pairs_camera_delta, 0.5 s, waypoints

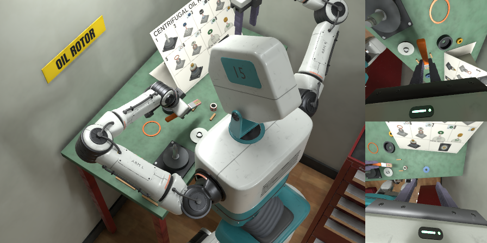R 224 -337 1563, 4 57 82, 72 -59 37, 68. L 8 -48 1611, 29 16 94, -67 -67 32, 17. Base. Camera 2276, -4 -57 -82

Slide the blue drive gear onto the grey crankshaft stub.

R: position x=+0 y=+0 z=+0 rotation rx=+0.0 ry=+0.0 rz=+0.0 | L: position x=-165 y=-43 z=+98 rotation rx=+11.4 ry=+5.4 rz=-13.9 grip=-16 | base forward=+0 left=+0 turn_left=+0.0
